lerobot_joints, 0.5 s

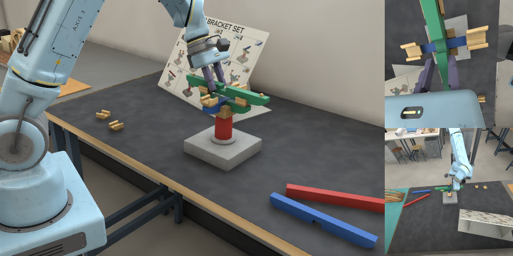R joints 11 26 34 108 152 -73 142, 534 34 1005, 14 -43 -89, -96 -30 0, 29. Torso joints 491. Base. Camera 14 -752 1352, 45 77 -45, 86 -50 0
{"j1.pos": 11.2, "j2.pos": 26.4, "j3.pos": 34.2, "j4.pos": 108.3, "j5.pos": 151.8, "j6.pos": -72.5, "j7.pos": 142.0, "grip.pos": 41, "t1.pos": 491.0, "forward.pos": 0.0, "left.pos": 0.0, "turn_left.pos": 0.0}

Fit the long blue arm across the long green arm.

{"j1.pos": 13.2, "j2.pos": 22.2, "j3.pos": 34.8, "j4.pos": 107.5, "j5.pos": 156.2, "j6.pos": -75.0, "j7.pos": 137.7, "grip.pos": 49, "t1.pos": 491.0, "forward.pos": 0.0, "left.pos": 0.1, "turn_left.pos": 0.0}
